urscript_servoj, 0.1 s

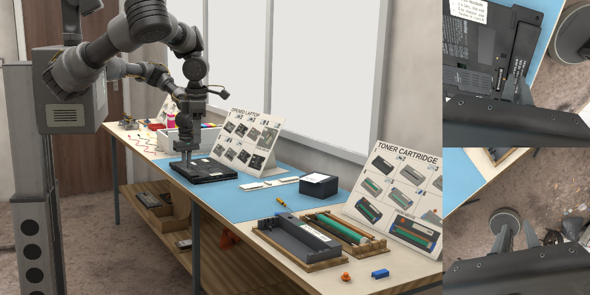R joints 127 41 -122 123 -70 20 -12, 450 -291 1143, 0 0 -100, 0 -100 0, 30. L joints 79 54 -112 103 -61 -13 -113, 441 393 861, 1 0 -100, -94 -35 0, 9. Torso joints 833. Base. Camera 369 -1688 1457, 11 97 -24, 99 -11 0
servoj([2.2112, 0.7107, -2.1213, 2.1402, -1.2261, 0.3404, -0.2142]) # right
rq_move(184) # right
servoj([1.3844, 0.9448, -1.9571, 1.7956, -1.0589, -0.2230, -1.9707]) # left
rq_move(234) # left
set_torso([0.833])
set_base([0.000, 0.000, 0.0000])

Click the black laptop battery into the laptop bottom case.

servoj([1.3696, 0.9400, -1.9591, 1.7829, -1.0445, -0.2288, -1.9801]) # left
rq_move(233) # left
set_base([0.000, 0.000, 0.0003])
